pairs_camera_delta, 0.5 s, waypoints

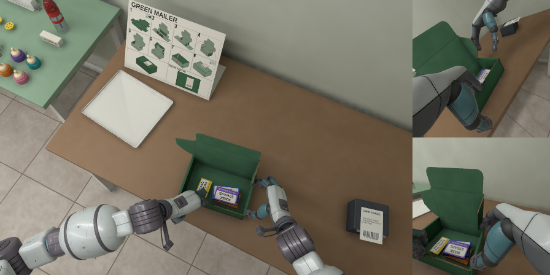R 164 206 1129, -45 12 88, 32 -90 29, 78, tips 21 8 153, 30 104 154, 6 108 155. L -57 255 1158, 3 38 93, -79 57 -21, 81, tips 21 -7 153, 30 -108 155, 5 -110 155. Base. Camera 1260, 0 -40 -92

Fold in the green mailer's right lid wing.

R: position x=+51 y=-16 z=-18 rotation rx=+0.0 ry=+0.1 rz=-0.1 grip=+1 thumb thumb_x=+0 thumb_y=-1 thumb_z=+0 index index_x=+0 index_y=+3 index_z=+0 middle middle_x=+0 middle_y=+0 middle_z=+0 | L: position x=+0 y=+4 z=+8 rotation rx=-1.6 ry=-1.3 rz=+0.4 grip=+2 thumb thumb_x=+0 thumb_y=+0 thumb_z=+0 index index_x=-1 index_y=-13 index_z=-2 middle middle_x=+2 middle_y=+7 middle_z=+0 | base forward=-1 left=+0 turn_left=+0.0
